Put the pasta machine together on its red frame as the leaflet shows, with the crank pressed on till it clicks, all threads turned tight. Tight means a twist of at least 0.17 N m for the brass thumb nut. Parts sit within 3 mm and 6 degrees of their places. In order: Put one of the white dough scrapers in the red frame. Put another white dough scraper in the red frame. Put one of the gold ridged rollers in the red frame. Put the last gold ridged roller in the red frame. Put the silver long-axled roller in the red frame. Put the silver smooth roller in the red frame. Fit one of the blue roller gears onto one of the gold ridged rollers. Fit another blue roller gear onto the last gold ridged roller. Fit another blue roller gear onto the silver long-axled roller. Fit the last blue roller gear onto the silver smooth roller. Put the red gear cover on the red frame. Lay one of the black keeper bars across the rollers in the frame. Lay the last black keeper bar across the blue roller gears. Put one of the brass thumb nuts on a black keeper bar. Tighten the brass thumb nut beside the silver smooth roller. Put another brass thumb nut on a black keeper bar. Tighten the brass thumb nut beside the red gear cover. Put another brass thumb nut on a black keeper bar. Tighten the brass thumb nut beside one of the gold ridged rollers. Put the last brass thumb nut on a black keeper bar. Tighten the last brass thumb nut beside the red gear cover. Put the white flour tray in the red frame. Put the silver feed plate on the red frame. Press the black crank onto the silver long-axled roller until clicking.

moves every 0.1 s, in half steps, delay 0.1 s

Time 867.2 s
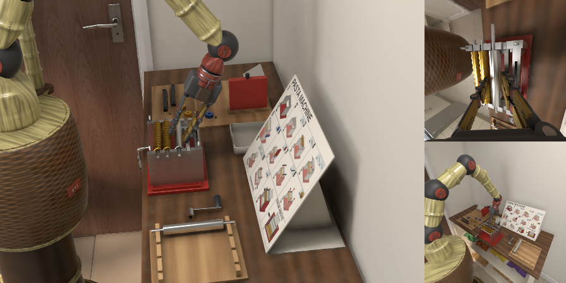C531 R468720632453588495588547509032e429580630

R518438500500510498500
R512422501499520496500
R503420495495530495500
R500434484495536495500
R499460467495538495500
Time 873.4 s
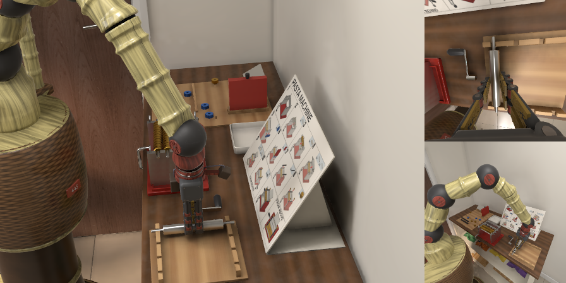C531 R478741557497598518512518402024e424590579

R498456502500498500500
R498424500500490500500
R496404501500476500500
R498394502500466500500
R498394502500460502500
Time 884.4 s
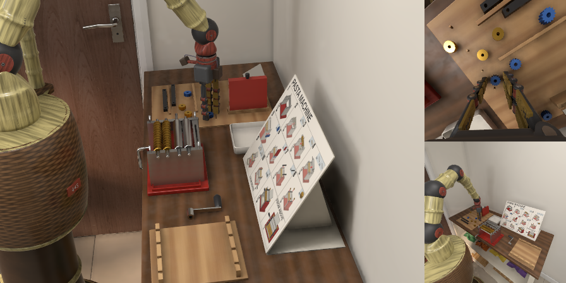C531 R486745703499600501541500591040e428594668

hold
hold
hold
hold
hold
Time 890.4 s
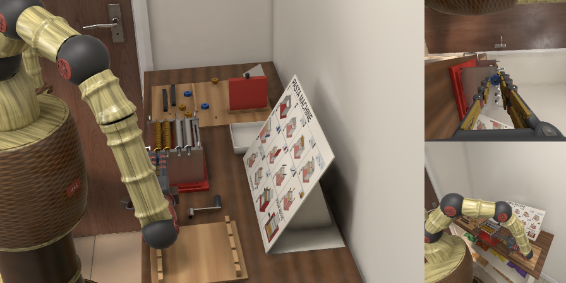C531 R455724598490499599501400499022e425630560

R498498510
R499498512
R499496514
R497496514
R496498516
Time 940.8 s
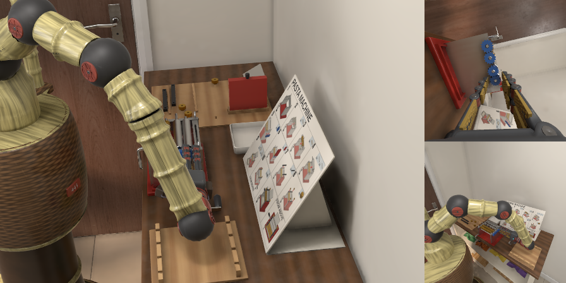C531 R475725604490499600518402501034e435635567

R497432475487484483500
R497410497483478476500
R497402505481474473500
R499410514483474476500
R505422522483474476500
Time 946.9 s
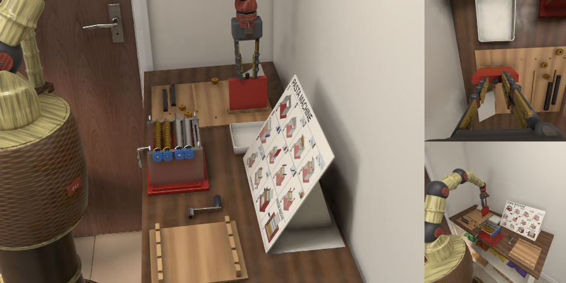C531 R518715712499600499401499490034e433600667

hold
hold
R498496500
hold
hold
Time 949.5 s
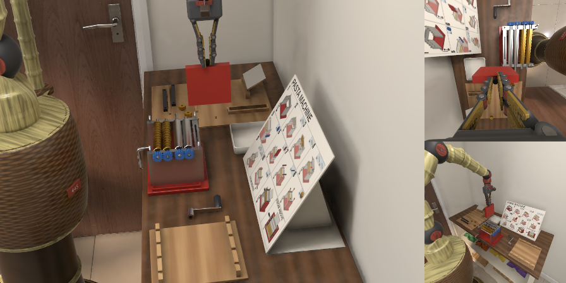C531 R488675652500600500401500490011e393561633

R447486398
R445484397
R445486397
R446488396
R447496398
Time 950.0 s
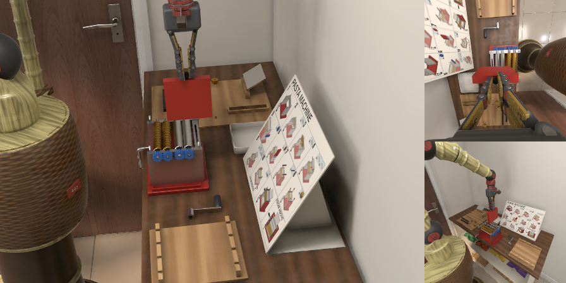C531 R475672626500600501401500490011e379557625

R449506400
R460526421
R479548458
R492552488
R500536500
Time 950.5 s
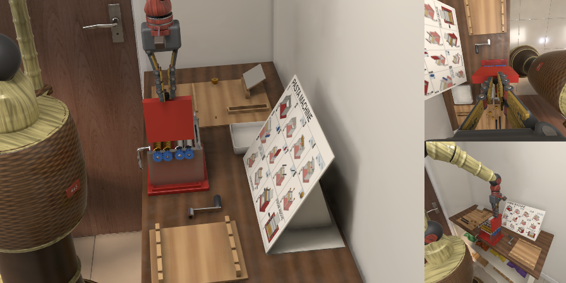C531 R464677605499600501401499490011e374556621

R498514500
hold
hold
hold
hold
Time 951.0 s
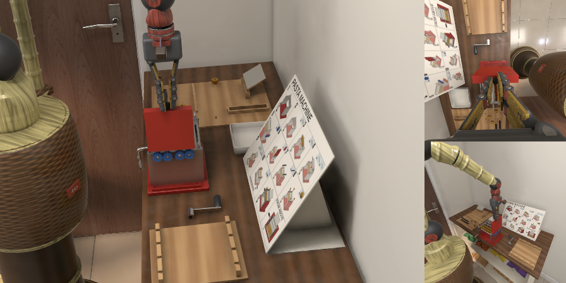C531 R464682605499600500401499490011e376557621

hold
R498498500
R498498502
hold
hold
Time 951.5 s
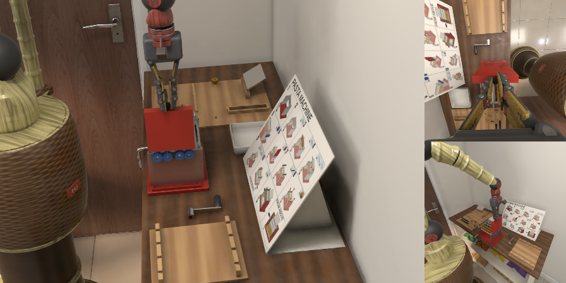C531 R465682605499600500401499490011e376557621

hold
hold
hold
hold
hold
hold
R497496497
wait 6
R498496498502496498500
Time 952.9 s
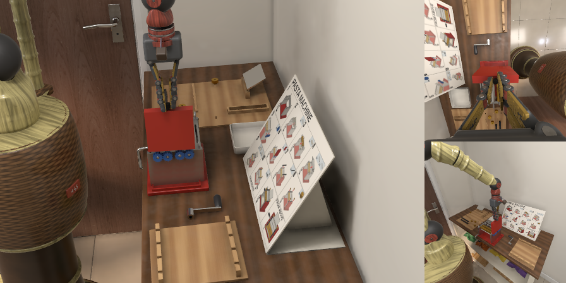C531 R464682605499600500401499490011e376557621

R501496496502494498500
R501502496
R500510500500498500500
R498516502
R496520499
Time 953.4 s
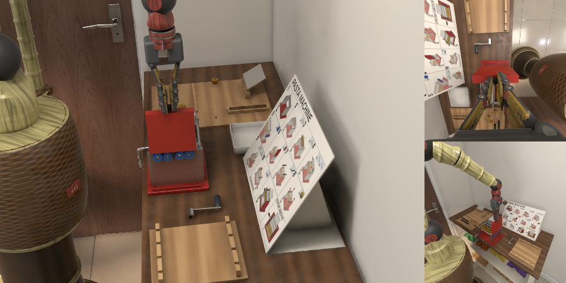C531 R465684605499600501401499487011e377558620

R496528499
R496538499500500498500
R496552499
R495562497501500496500
R494568499501500494500
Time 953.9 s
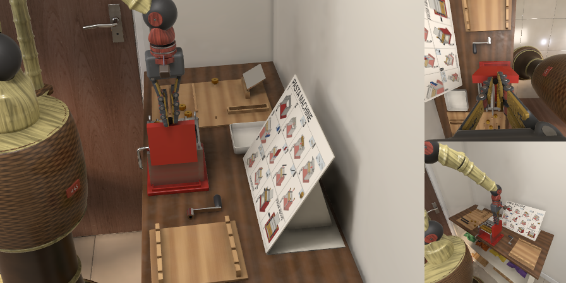C531 R465695605500600501401500487011e382560620

R494562499502500492500
R494552501503500495500
R494540501503500495500
R496528501
R496516501502500498500
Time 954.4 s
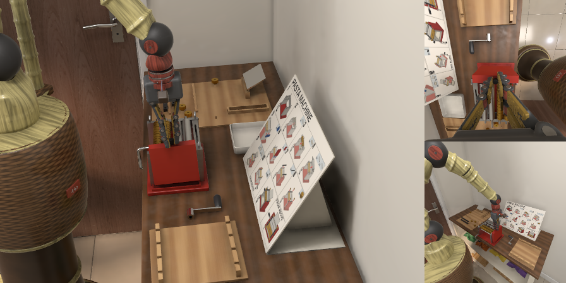C531 R464710605504600503401505487011e388565618

R496508499
R496504499
R496500499
R494498499
R492498498500500502500
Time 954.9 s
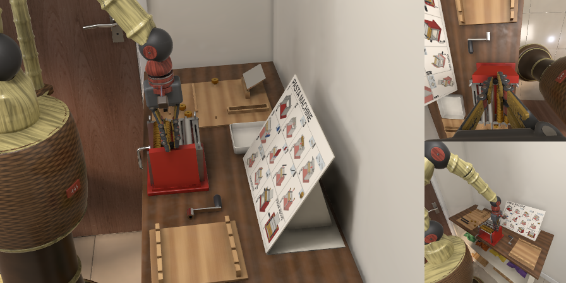C531 R464712606504600504401505487011e390566617

R492498498499502504500
R498500500499502506500
R502502500499500506500
R506506501497500505500
R507504504495500505500
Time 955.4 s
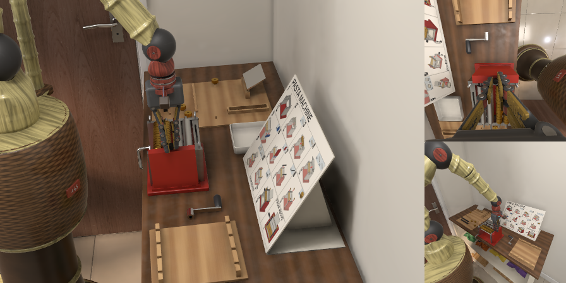C531 R464713606501600503401501487011e392567617

hold
R500498500498500500500
Re496508501
hold
hold
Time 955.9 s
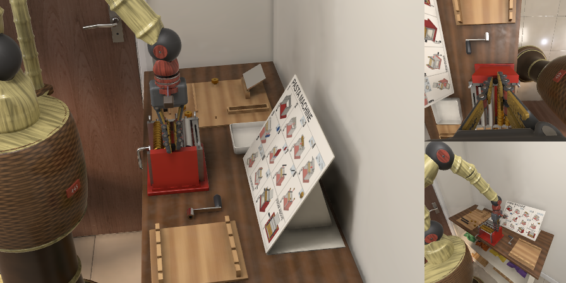C531 R465714606499600501401499487011e394568618

R498498500500500498516
hold
hold
hold
hold
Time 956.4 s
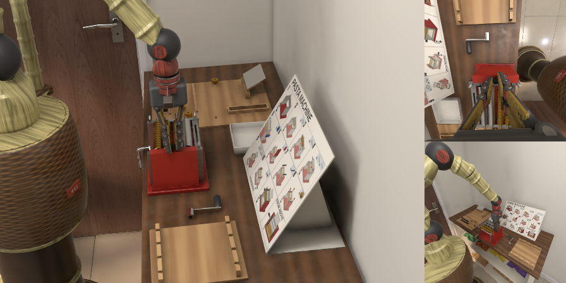C531 R465714606499600501401499487015e393568618

hold
hold
hold
R496492499
R496472499
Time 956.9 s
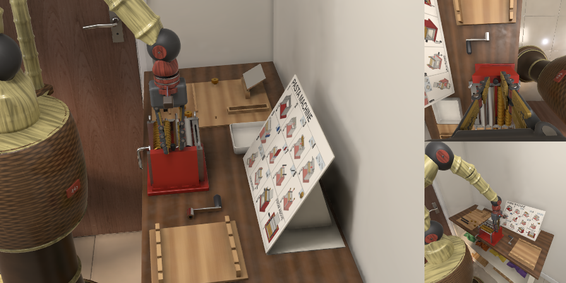C531 R465714606500600501401500487027e393568618

R497448503
R496442528
R491456557
R491482586500502502500
R493502603
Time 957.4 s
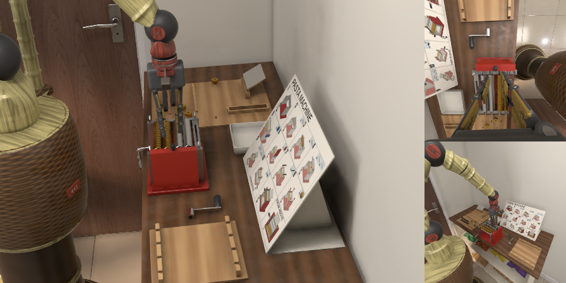C531 R464704612500600500401500487027e387564621

R491516611
R489518610
R488518610
R488518610
R489518610
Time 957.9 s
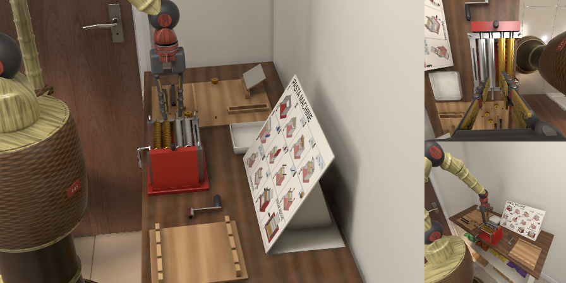C531 R462708642499600499401499488027e388564629

R491518611502502500500
R491518611
R489516610
R489516610504502499500
R489516610
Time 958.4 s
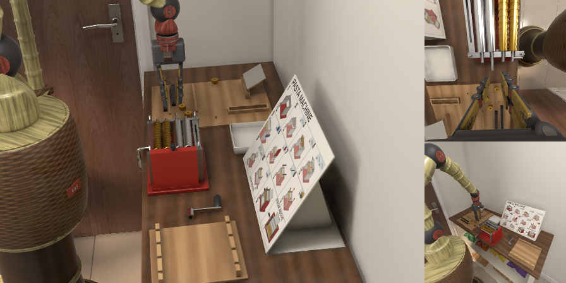C531 R460713671499600498401499489027e393568641

R490518608
R489518610
R491518611
R491518611
R489518610502502500500
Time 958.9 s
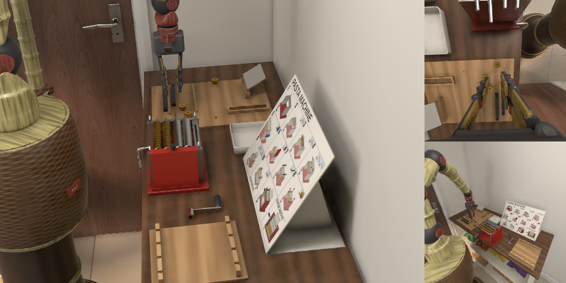C531 R458718699499600499401499490027e397573655

R489516610
R489516610
R489518610
R489520610504502501500
R491524605
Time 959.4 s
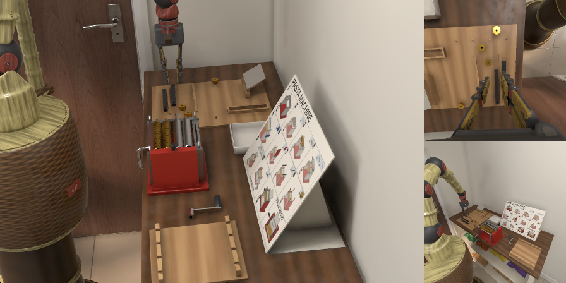C531 R456723728499600499400499491027e401582671

R494536572
R495544540
R497536512
R497520503
hold
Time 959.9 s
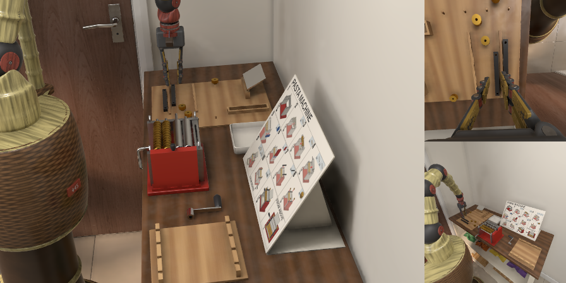C531 R455733741498600499400498491027e404591682

hold
hold
hold
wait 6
R498516498
R498536498498500498500
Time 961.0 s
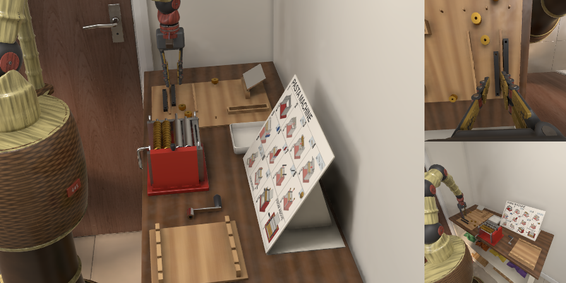C531 R455733742499600500400499491027e405592683

R498544498
R498534500
R498522500
R497510497
R498502500
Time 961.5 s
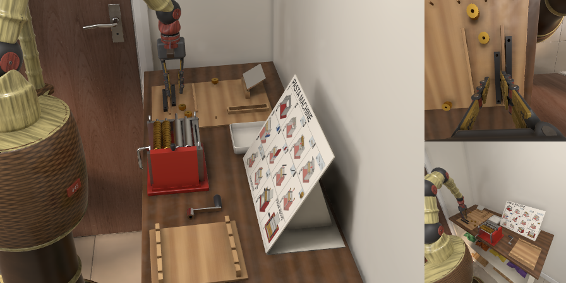C531 R455743741499600499400499491027e407597686

R498498500
hold
hold
R500496498
R504496499
R508498500
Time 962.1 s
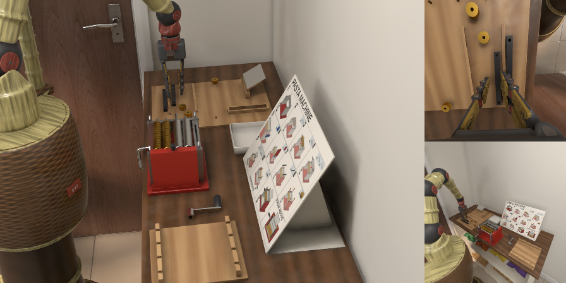C531 R456743741499600499400499491027e407598686

R508500500
R508502500
R506500499
R502498498
Re502520502
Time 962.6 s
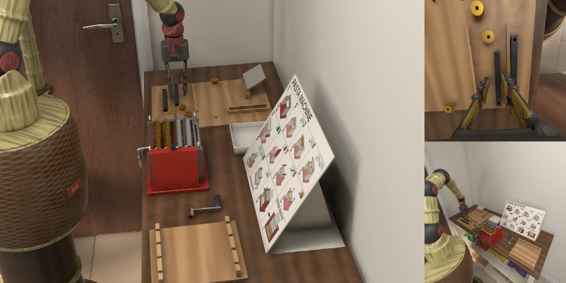C531 R458744742499600499400499491027e409599686

hold
hold
hold
R498496500500500500480
hold
hold
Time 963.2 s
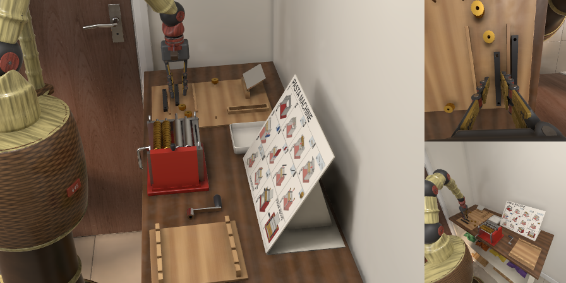C531 R458744742499600499400499491027e408600686

hold
hold
hold
hold
hold
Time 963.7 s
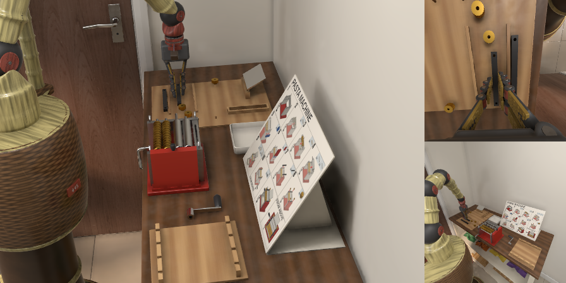C531 R458744742499600499400499491013e408600686

hold
hold
R498492498
R497470495500502500500
R497446487500506500500
R498440463500518500500
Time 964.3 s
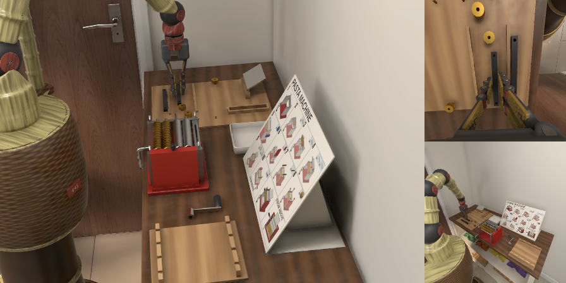C531 R458743741499600499400499492013e408599685

R498452434500530500500
R498464418500538500500
R500468418500540500500
R498470420498542502500
R498470420498542502500
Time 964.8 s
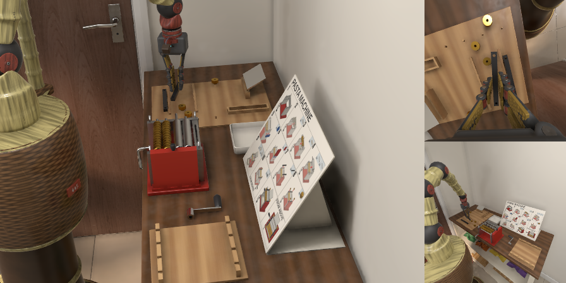C531 R459731726500600501402500518013e404587673

R500468418498540500500
R498468418498540500500
R498468418498540502500
R498468418498540502500
R500468418498540500500
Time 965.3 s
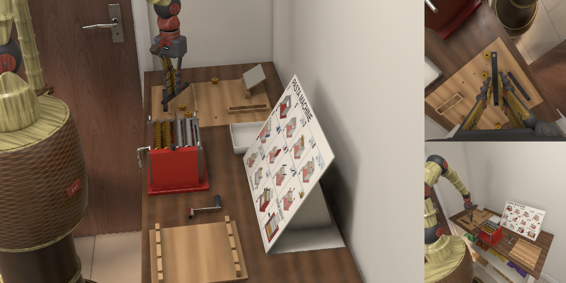C531 R459724705499600500415499552013e401578660

R500468418498542500500
R498468418500540500500
R498468418500540500500
R498468418498540500500
R500468418498540502500
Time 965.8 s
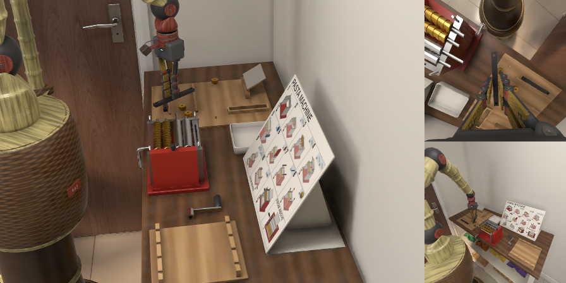C531 R459716684500600501439499579013e395571648

R500468418498540502500
R500468418498542500500
R498468420498540500500
R497470421498538500500
R498482434498534502500
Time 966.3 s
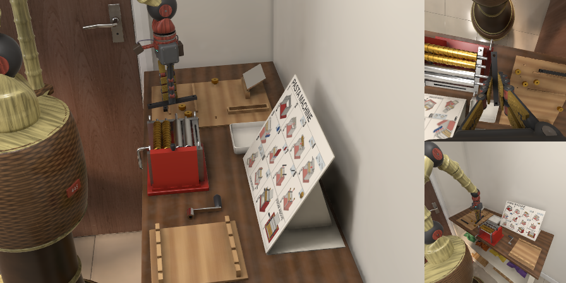C531 R460709663500600501471499596013e389565637

R499494449498526502500
R500506471498514500500
R500510490
hold
hold
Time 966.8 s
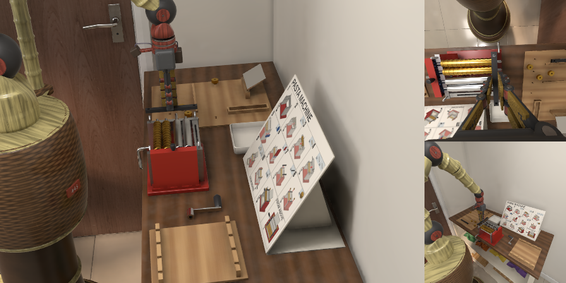C531 R460709652499600501490499600013e388564633

R496496499
hold
hold
hold
hold
hold
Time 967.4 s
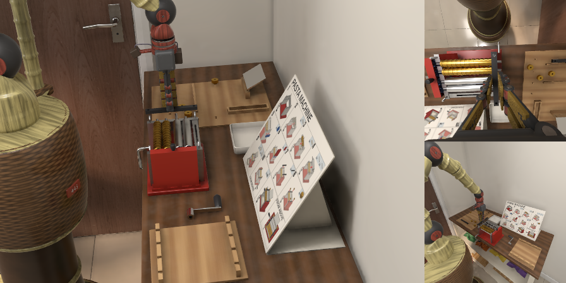C531 R460709652500600500490500599013e388564633

R498502498
R500508498
R500510498
R498508500
R498506500
R498508500
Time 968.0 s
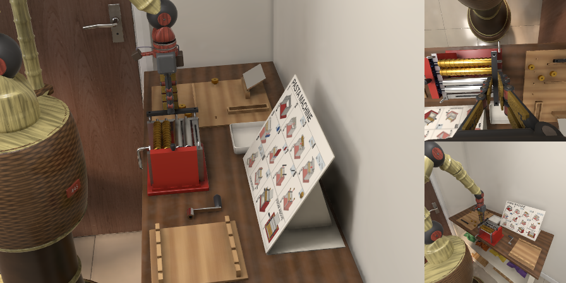C531 R460711652499600500490500599013e390565634

R498510500
R498512500
R498514500
R498514500
R498508500
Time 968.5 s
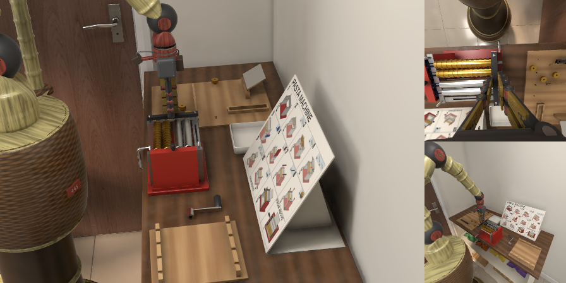C531 R460715652499600500490500599013e392567634

hold
hold
R498496500500500500511
hold
hold
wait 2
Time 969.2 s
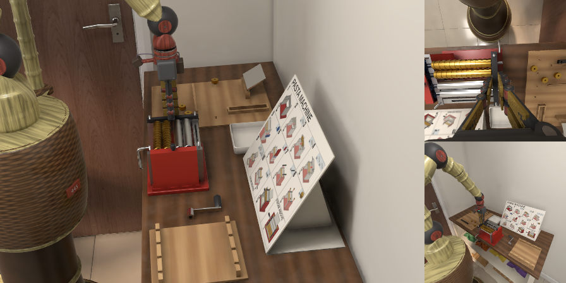C531 R460716652499600500490500600014e393568635

R497498497
R496494499
R495472503502504500500
R493452511500508500500
R491462533500520500500
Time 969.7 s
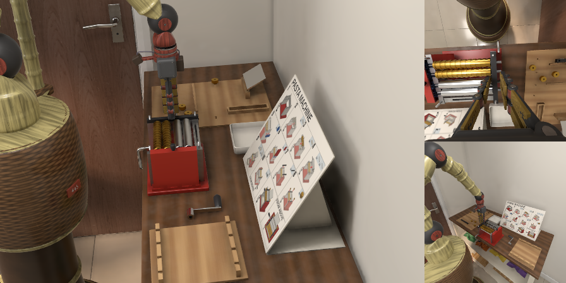C531 R460713653499600501492499600024e392567634

R485488558500532500500
R486510571500538500500
R486514573500540500500
R484514572502542500500
R482514572502542500500
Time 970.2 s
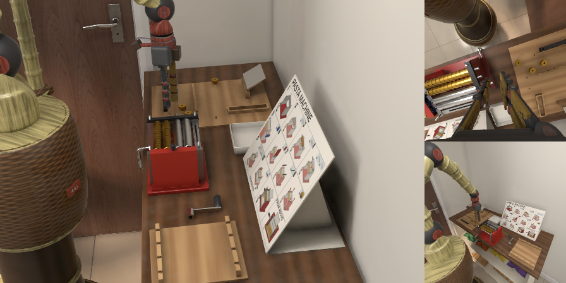C531 R458712666500600500518501598024e390566639

R484512572502540500500
R484512572502540500500
R484514572502540500500
R484514572502540498500
R484514572502542498500
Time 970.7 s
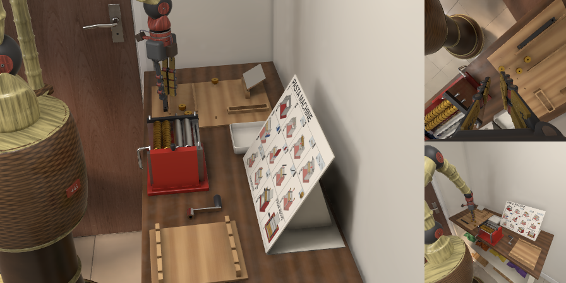C531 R454717687499600499555501584024e393569649

R484512572504542501500
R484512572504540501500
R484512572502540500500
R484512570502540500500
R486512571502540500500
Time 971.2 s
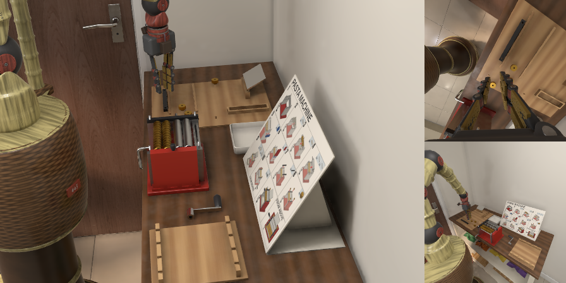C531 R450721706499600500581501558024e395573659

R484514570502542500500
R484514570502542498500
R485516568502540498500
R486518562502538500500
R488530542502532500500
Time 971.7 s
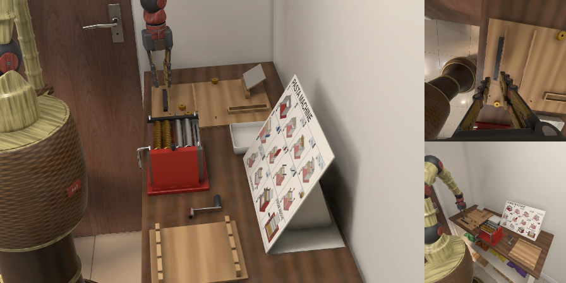C531 R447726724500600500597500525024e397579670

R493538523502524500500
R497532505502514500500
R498518502
R498506498
R497500497
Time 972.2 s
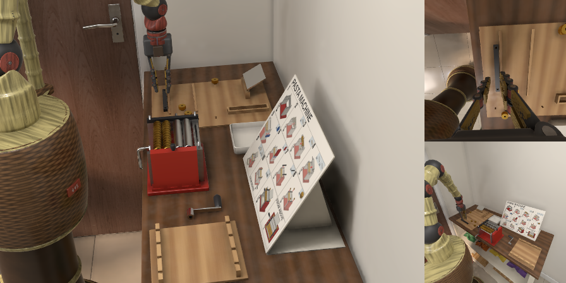C531 R446734729499600500600501510024e399585676

hold
hold
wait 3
R498516498498500498504
R498534498
R496544499
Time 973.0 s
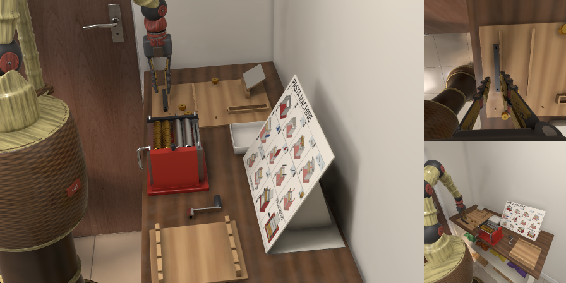C531 R446735729500600500599500510024e400585676

R498534502
R498522500
R498510498500500498500
hold
hold
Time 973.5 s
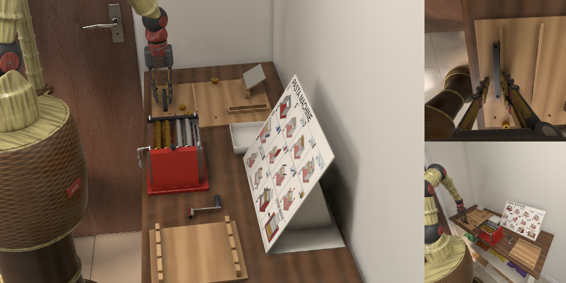C531 R446743729500600500599500510028e402591680

hold
Re496520499
Re496520499
hold
hold
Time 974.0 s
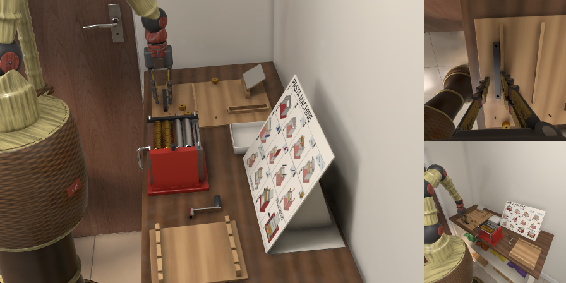C531 R446744729500600500599500510028e401592679

R492498500
R488498499
R484496496
R484496496
R484498496
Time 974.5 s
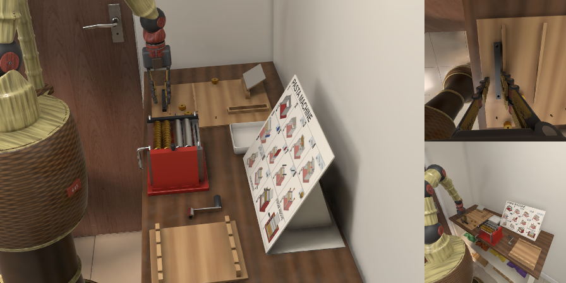C531 R444744729501600500599499510028e400591679

R486500499
hold
R496498499
hold
hold
R498496500500500500479
